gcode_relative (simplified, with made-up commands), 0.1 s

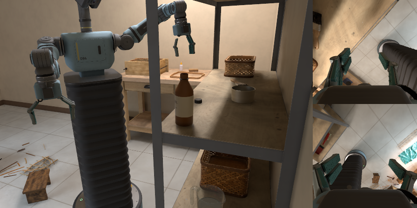R 553 -211 1126, 0 0 -100, 0 -100 0, 120. L 315 465 1302, 10 8 -99, -3 -100 -8, 77. Camera 1443 -146 1454, -88 34 -33, 37 93 -4

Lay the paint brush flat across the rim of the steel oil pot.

T2 G91 G1 X8.6 Y17.7 Z-13.8 A1.0 B-1.4 C0.1 S72.4
